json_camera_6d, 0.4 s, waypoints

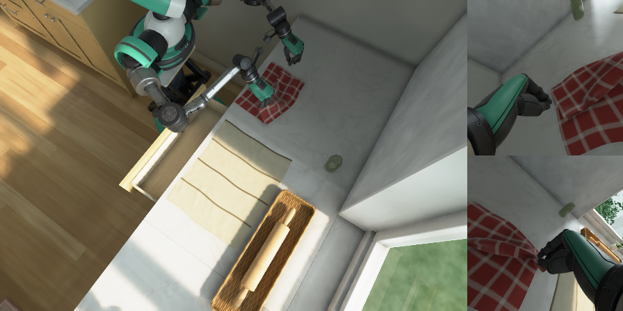R 130 -238 1230, 2 36 93, 83 51 -22, 0, tips 17 38 125, 24 51 126, 4 47 126, -12 48 122, -28 49 109. L 256 -421 1294, 3 37 93, -84 -50 23, 0, tips 12 -43 124, 20 -48 125, 4 -50 126, -13 -47 122, -28 -49 109. Base. Camera 2082, -2 -36 -93
{"right": {"position": [0.130, -0.238, 1.230], "rotation": [0.560, -0.777, 0.288, 0.828, 0.515, -0.221], "gripper": 0.000, "thumb": [0.017, 0.038, 0.125], "index": [0.024, 0.051, 0.126], "middle": [0.004, 0.047, 0.126], "ring": [-0.012, 0.048, 0.122], "little": [-0.028, 0.049, 0.109]}, "left": {"position": [0.256, -0.421, 1.294], "rotation": [-0.548, 0.783, -0.295, -0.836, -0.499, 0.230], "gripper": 0.000, "thumb": [0.012, -0.043, 0.124], "index": [0.020, -0.048, 0.125], "middle": [0.004, -0.050, 0.126], "ring": [-0.013, -0.047, 0.122], "little": [-0.028, -0.049, 0.109]}, "base": [0.000, 0.000, 0.000]}

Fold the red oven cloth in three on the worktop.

{"right": {"position": [0.129, -0.239, 1.231], "rotation": [0.559, -0.777, 0.289, 0.829, 0.516, -0.215], "gripper": 0.000, "thumb": [0.016, 0.055, 0.119], "index": [0.020, 0.039, 0.121], "middle": [0.004, 0.043, 0.123], "ring": [-0.012, 0.047, 0.122], "little": [-0.028, 0.050, 0.109]}, "left": {"position": [0.255, -0.421, 1.295], "rotation": [-0.549, 0.782, -0.295, -0.836, -0.502, 0.223], "gripper": 0.000, "thumb": [0.015, -0.046, 0.123], "index": [0.020, -0.049, 0.125], "middle": [0.004, -0.050, 0.125], "ring": [-0.013, -0.051, 0.122], "little": [-0.028, -0.053, 0.109]}, "base": [0.000, 0.000, 0.000]}
